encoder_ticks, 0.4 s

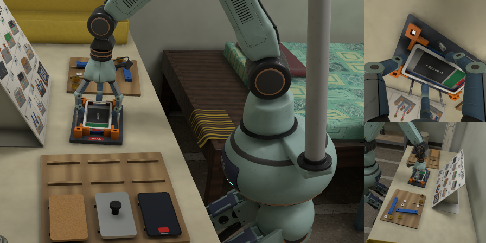R joints 15 14 112 4 43 -98, 409 -110 42, 1 -1 -100, 15 99 -1, 85, tips 0 -48 146, 46 26 147, -44 25 146. Torso joints 152. Base. Camera 607 1414 837, -25 -85 -47, -97 23 11
2213,2210,3319,2089,2533,930,85,0,-48,146,46,26,147,-44,25,146,152,0,0,2048

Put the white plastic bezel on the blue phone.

2212,2225,3324,2090,2513,930,84,0,-48,146,46,26,147,-44,26,146,152,0,0,2048
